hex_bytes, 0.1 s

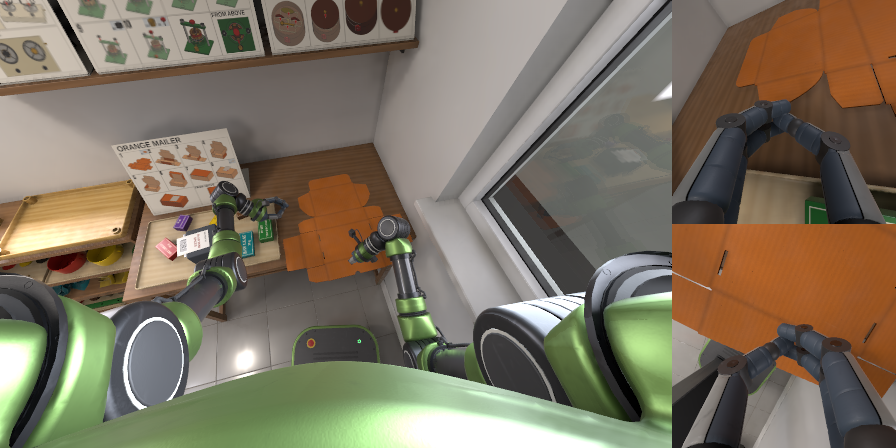R 74 790 317, -20 95 22, 72 -1 69, 0, tips 0 2 142, 12 2 145, -12 2 145. L -217 782 534, 73 50 47, 25 44 -86, 0, tips 0 -3 141, 12 -2 144, -12 -2 144. Base. Head -2 60. Camera 1665, 0 87 50, 100 0 0

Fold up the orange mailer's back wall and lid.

807808808800800800FFF8008008008008008008008008007F87FA809800800800FFF800800800800800800800800800800800800800800
